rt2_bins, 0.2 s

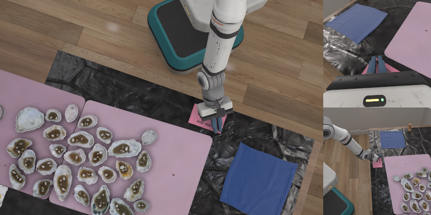R 278 578 22, 11 74 -67, 99 -15 0, 7. Camera 462 505 967, -4 -9 -100, -90 43 -1

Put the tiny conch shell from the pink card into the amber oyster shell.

0 139 126 144 129 127 126 238
